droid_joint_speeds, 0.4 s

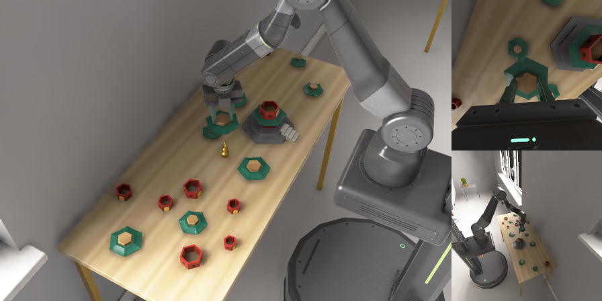R joints -10 48 88 0 44 61, 564 26 827, 0 0 -100, -77 -64 0, 42. Torso joints 441. Base. Camera 59 966 1852, 31 -60 -74, -89 -47 0

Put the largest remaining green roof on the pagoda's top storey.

[0.38, -0.27, 0.35, 0.01, -0.07, -0.84, 0.69, 0.000, 0.000, 0.000, 0.000]
